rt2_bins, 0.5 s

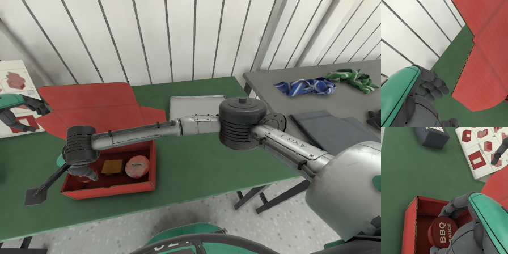R 352 257 111, -1 0 -100, 53 85 -1, 44, tips 15 16 124, 24 75 126, 7 77 125, -10 42 56, -22 41 51. L 528 402 192, 14 -9 -99, -86 48 -16, 41, tips 15 -19 124, 21 -75 125, 4 -75 125, -13 -75 122, -27 -78 109. Base. Head -11 46. Camera 113 -15 560, 62 -14 -77, -20 -98 2

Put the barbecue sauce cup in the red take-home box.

0 128 132 73 128 128 128 175 128 128 128 128 128 128 128 128 128 128 128 128 128 128 128 128 128 128 128 128 128 145 128 128 128 128 128 128 128 128 128 128 128 128 128 128 128 128 128 128 128 128
